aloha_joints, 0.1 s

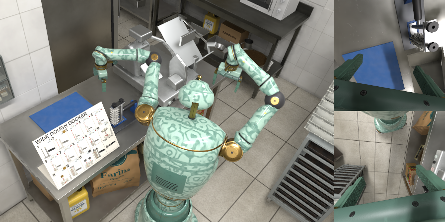R joints 158 23 -92 88 -91 141 -161, 338 -85 459, 0 0 -100, 0 100 0, 110. L joints 132 11 75 105 -87 -108 48, 217 594 261, 0 0 -100, -73 -69 0, 110. Torso joints 268. Base. Camera -979 -215 1498, 67 22 -71, 40 -91 11
[2.304, 0.197, 1.316, 1.826, -1.520, -1.881, 0.841, 1.00, 2.750, 0.393, -1.600, 1.527, -1.587, 2.465, -2.803, 1.00, 0.268, 0.000, 0.000, 0.000]

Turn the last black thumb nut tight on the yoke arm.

done
